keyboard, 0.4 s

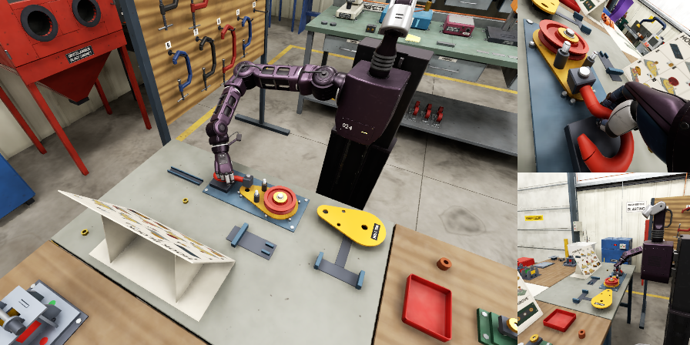R -95 751 699, 9 99 -5, 20 -7 -98, 0, tips 11 32 102, 19 44 103, 5 45 101, -8 36 47, -19 35 42. Base. Camera 787, 1 71 71, 100 -2 0

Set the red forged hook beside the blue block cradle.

> a1 s2 thumb 1 2 -1 index 0 0 -1 ring -1 1 0
